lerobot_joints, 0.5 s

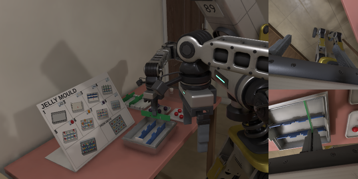R joints 87 66 -90 133 -93 88 101, 319 -230 105, 0 0 -100, -57 -82 0, 2. L joints -5 119 35 124 -50 95 -134, 289 282 315, 0 0 -100, 0 -100 0, 110. Torso joints 403. Base. Camera 441 780 647, -3 -92 -38, -99 7 -8
{"right_j1.pos": 86.6, "right_j2.pos": 66.5, "right_j3.pos": -90.4, "right_j4.pos": 133.1, "right_j5.pos": -93.2, "right_j6.pos": 88.3, "right_j7.pos": 101.4, "right_grip.pos": 2, "left_j1.pos": -4.6, "left_j2.pos": 119.4, "left_j3.pos": 34.8, "left_j4.pos": 123.5, "left_j5.pos": -49.6, "left_j6.pos": 95.0, "left_j7.pos": -134.2, "left_grip.pos": 100, "t1.pos": 403.2, "forward.pos": 0.0, "left.pos": 0.0, "turn_left.pos": 0.0}

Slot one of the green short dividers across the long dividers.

{"right_j1.pos": 85.4, "right_j2.pos": 65.2, "right_j3.pos": -90.7, "right_j4.pos": 132.8, "right_j5.pos": -94.2, "right_j6.pos": 87.4, "right_j7.pos": 103.9, "right_grip.pos": 0, "left_j1.pos": -4.6, "left_j2.pos": 119.4, "left_j3.pos": 34.8, "left_j4.pos": 123.5, "left_j5.pos": -49.6, "left_j6.pos": 95.0, "left_j7.pos": -134.2, "left_grip.pos": 100, "t1.pos": 403.1, "forward.pos": 0.0, "left.pos": 0.0, "turn_left.pos": 0.0}
